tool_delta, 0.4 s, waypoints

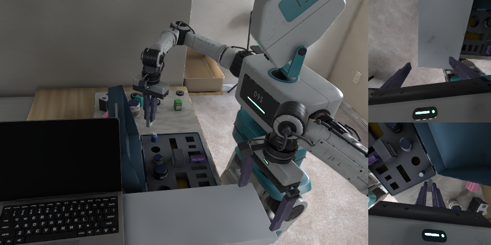R -65 742 990, 0 100 0, -91 0 41, 15. L 245 602 485, 0 100 0, -41 0 91, 128. Base. Camera 1749, 6 61 79, 100 -10 0

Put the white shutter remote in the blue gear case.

R489411496501500551485 L500500500 B500500500
